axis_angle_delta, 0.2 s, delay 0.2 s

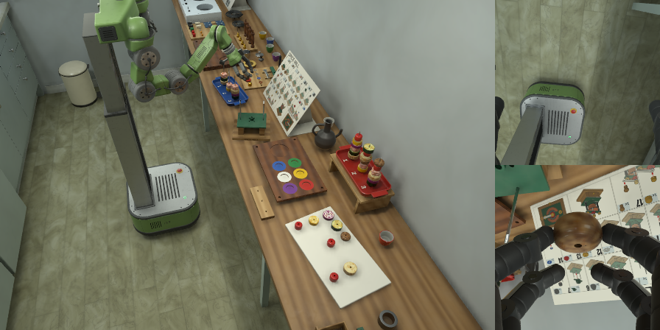R 570 -144 1121, 52 -25 -82, 42 91 0, 35, tips 18 -25 146, 18 26 147, -18 19 145, -18 -19 145. L 95 750 1008, 0 0 -100, 100 10 0, 126, tips 18 74 147, 18 -74 147, -18 -74 147, -18 74 147. Base. Camera 120 -1752 2141, 19 68 -71, 96 -27 0

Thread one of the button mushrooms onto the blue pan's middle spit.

right position: -0.4 3.7 -0.9; rotation: 0.00 0.02 1.00 5.9; gripper: 2.0; thumb: 0.0 0.5 -0.1; index: 0.0 -0.8 -0.2; middle: 0.0 0.0 0.0; ring: 0.0 0.0 0.0
left position: 0.0 -0.1 0.1; rotation: 0.87 0.48 -0.13 0.1
base: 0.0 0.0 0.0
